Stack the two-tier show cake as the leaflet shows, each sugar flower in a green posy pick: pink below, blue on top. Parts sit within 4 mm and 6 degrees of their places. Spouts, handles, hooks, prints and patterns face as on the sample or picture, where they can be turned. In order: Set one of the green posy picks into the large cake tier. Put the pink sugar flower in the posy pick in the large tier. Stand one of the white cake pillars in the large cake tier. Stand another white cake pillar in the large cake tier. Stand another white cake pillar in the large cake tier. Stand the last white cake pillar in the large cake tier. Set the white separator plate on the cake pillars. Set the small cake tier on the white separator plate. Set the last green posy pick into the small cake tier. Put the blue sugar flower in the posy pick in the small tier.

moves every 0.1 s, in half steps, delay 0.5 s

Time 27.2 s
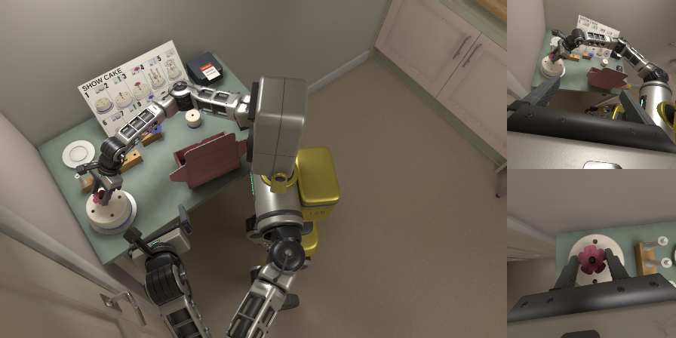C563 R373808378459582460430500572049e443765454 L445721330475557578588481543110e485746250

R500518500
R500514500
R500516500
R500520500
R500524500
R500524500
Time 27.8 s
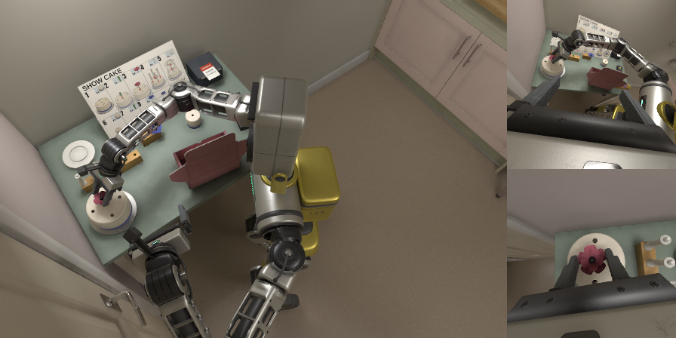C563 R372810378459582460430500572049e443766454 L445721330475557578588481543110e485746250

R500520500
R500516500e500500500
hold
hold
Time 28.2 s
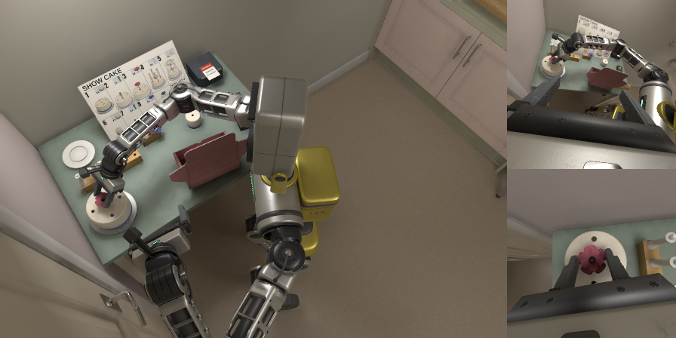C563 R372814378459582460430500572049e444768454 L445721330475557578588481543110e485746250

hold
R500504500500500500512
hold
R500498500
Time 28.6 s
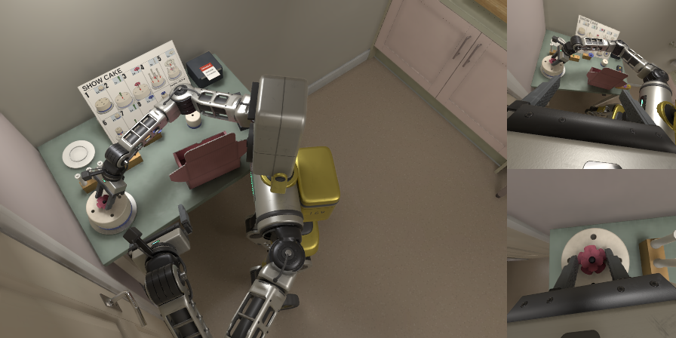C563 R372817378459582460430500572049e444769453 L445721329474557578588481543110e485746250

R500482500
R501466503500502500497
R500456513500504500496
R498454529500506500500
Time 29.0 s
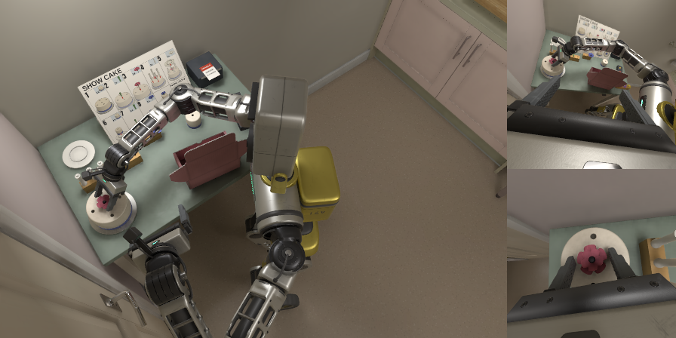C563 R372818378459582460430500572061e444769454 L445721330475557578588481543110e485746250

R497456555500512500497
R497456576499518502500
R496462591499522502497
R495470597500522500500
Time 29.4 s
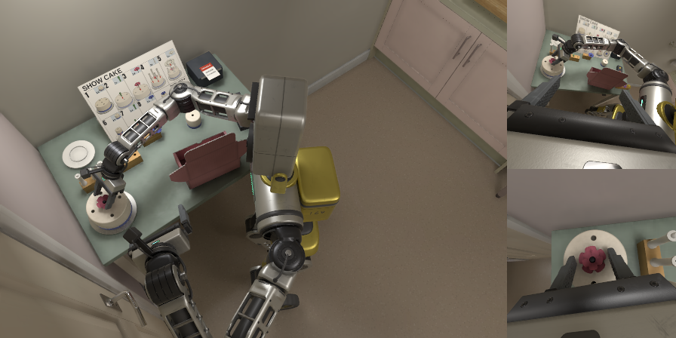C563 R373812379458582460431500573057e444766455 L445721329475557578588481543110e485746250

R495488602500522500497
R496502600499522502500
R498516588499520502497
R498522572500516500500
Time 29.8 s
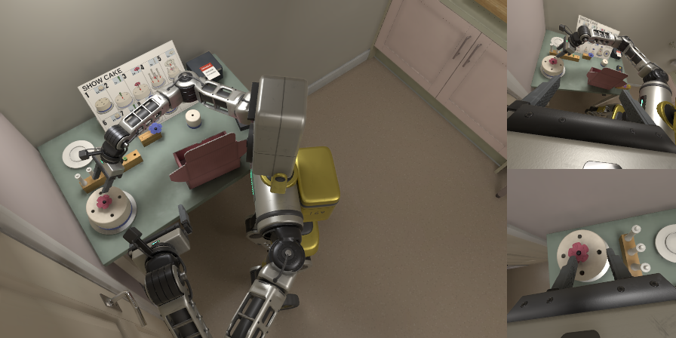C563 R372803395453581465441500581051e448762465 L445721330475557578588481543110e485746250

R499526545501508498497
R497522521
R501514507500500500497
hold
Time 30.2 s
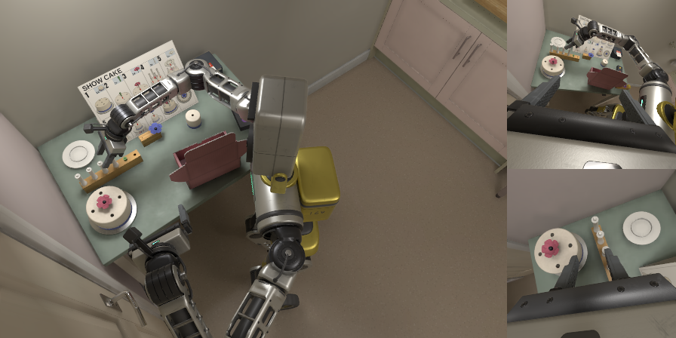C563 R371802416447581473455500589045e456761475 L445721330475557578588481543110e485746250

R500500500500500500497
hold
R498500499500500500497
hold
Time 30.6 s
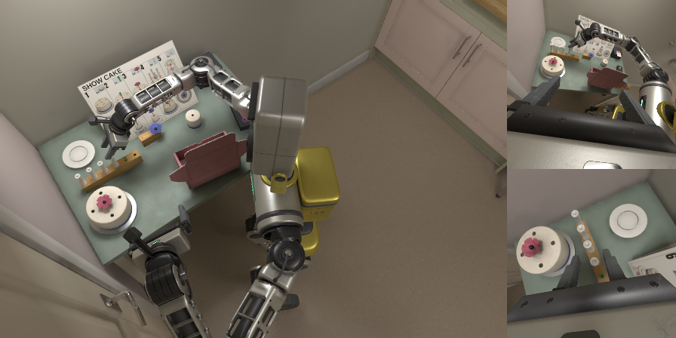C563 R371807422447581475458500591039e459763478 L445721329475557578588481543110e485746250

R500498500500500500497
hold
hold
hold
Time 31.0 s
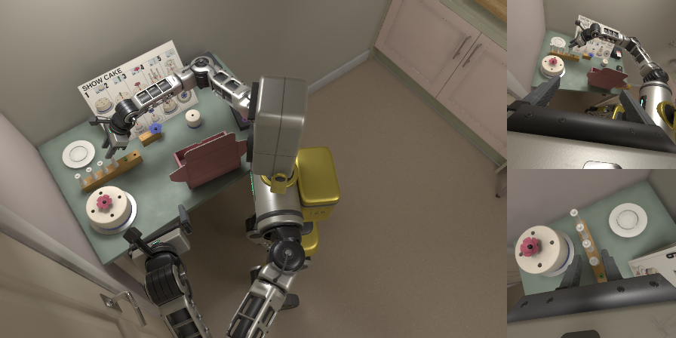C563 R371807422447581475458500591033e459763478 L445721329475557578588481543110e485746250

R501520498
R501540498e501510498
R501554498e501510498
R498558499
R500558500
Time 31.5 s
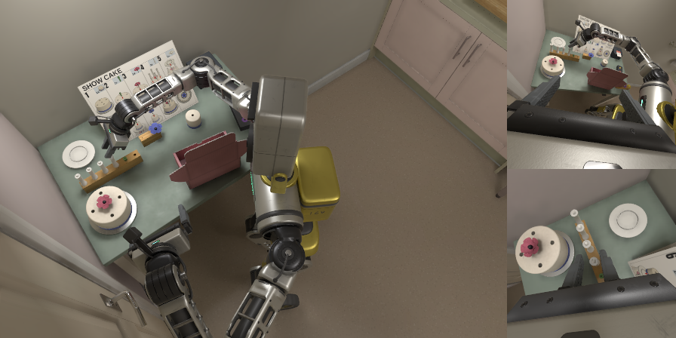C563 R371806422447581475458500591030e459763478 L445721330475557578588481543110e485746250

R500552500
R501538498
R500524500
R500512500
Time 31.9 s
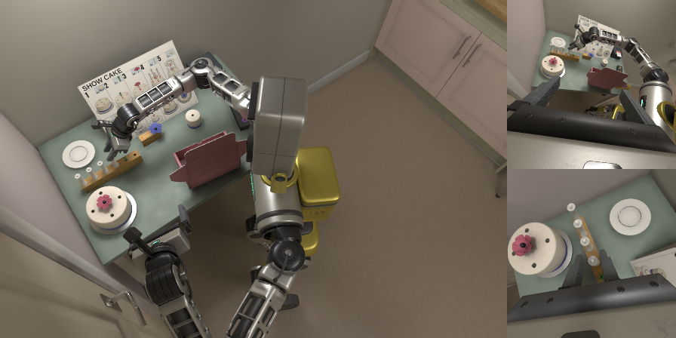C563 R371815422447581475458500591030e459765477 L445721330475557578588481543110e485746250

hold
hold
R500498500502500501496
hold
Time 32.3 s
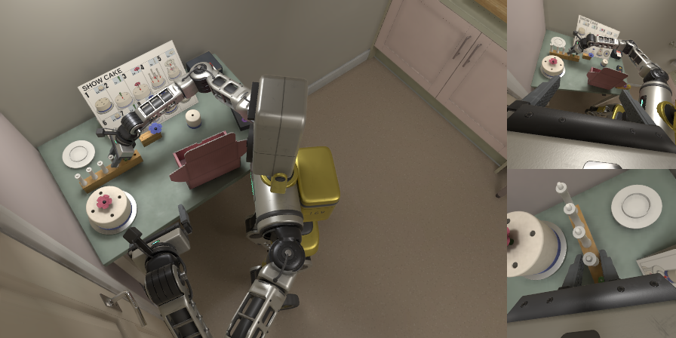C563 R371825421447581475458500591030e459769476 L445721330475557578588481543110e485746250

R500500500500500500496
hold
R500500500500502500496
R500500500
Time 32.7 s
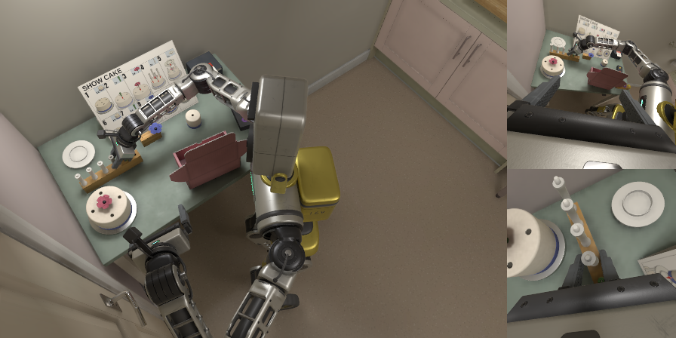C563 R371826422447581475458500591030e459769476 L445721330475557578588481543110e485746250

R500500500500500500496
hold
R500500500500500500496
hold
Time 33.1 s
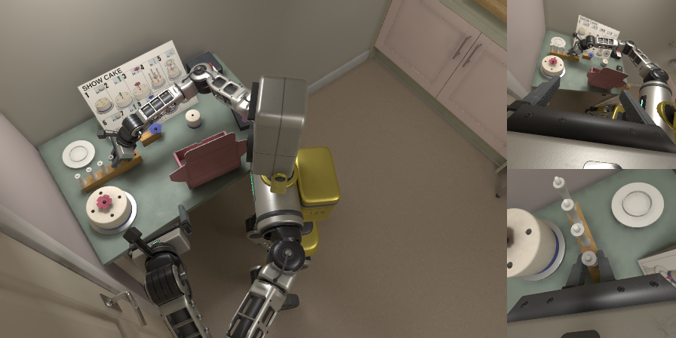C563 R371826422447581476458500591018e459769476 L445721330475557578588481543110e485746250

R500500500500500500496
hold
hold
R500484500
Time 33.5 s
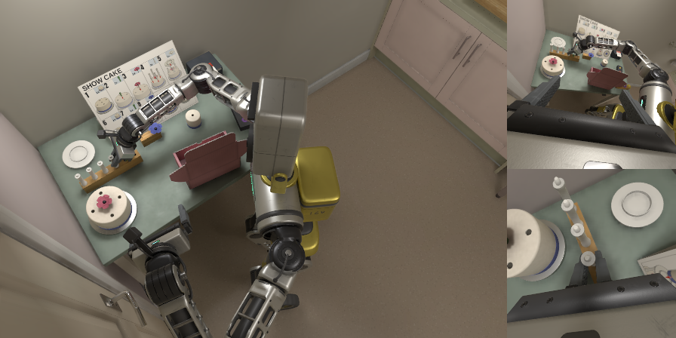C563 R371826422446581476458500591014e459769476 L445721330475557578588481543110e485746250

R500466500
R500452500
R500450500
R498452499500504500500
R496450498500510500500
R496444498500520500500
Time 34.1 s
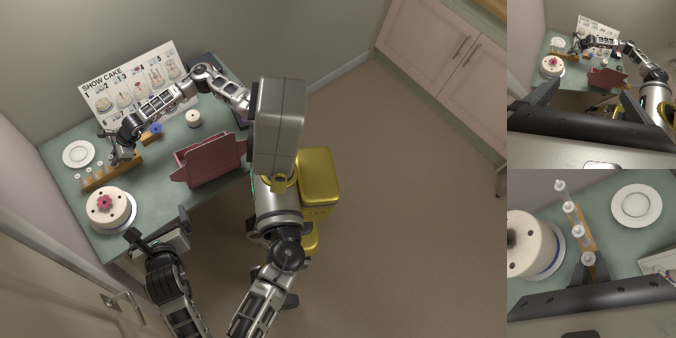C563 R371823422446581476458500591014e459768476 L445721330475557578588481543110e485746250

R496438495500528500500
R495446493500528500500
R492460493500524500500
R492472489500514500500
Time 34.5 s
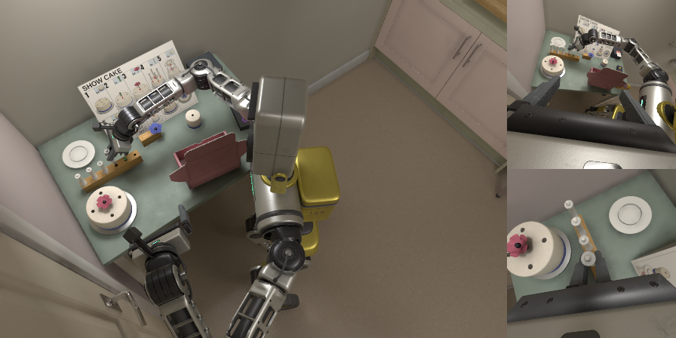C563 R371812421446581478462500592014e458764477 L445721330475557578588481543110e485746250

R493480487
R496490491
hold
R500500500
